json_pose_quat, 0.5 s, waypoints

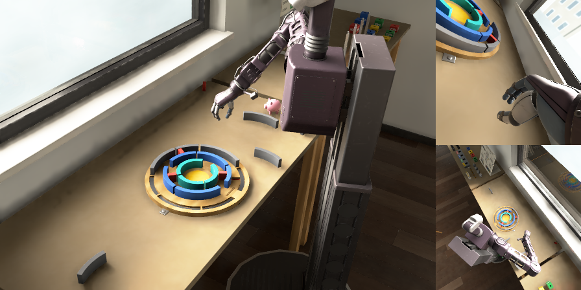R 333 -298 871, 5 -11 -99, 92 40 0, 22, tips 12 22 105, 20 56 105, 5 57 106, -8 34 56, -18 32 50. Base. Camera 166 1314 1847, 9 -82 -56, -99 -13 3
{"arm": {"position": [0.333, -0.298, 0.871], "rotation": [0.051, 0.547, 0.835, -0.032], "gripper": 0.022, "thumb": [0.012, 0.022, 0.105], "index": [0.020, 0.056, 0.105], "middle": [0.005, 0.057, 0.106], "ring": [-0.008, 0.034, 0.056], "little": [-0.018, 0.032, 0.050]}, "base": [0.000, 0.000, 0.000]}

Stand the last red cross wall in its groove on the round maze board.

{"arm": {"position": [0.333, -0.297, 0.871], "gripper": 0.021, "thumb": [0.013, 0.022, 0.105], "middle": [0.005, 0.056, 0.105], "ring": [-0.008, 0.034, 0.055]}, "base": [-0.039, -0.092, -0.134]}
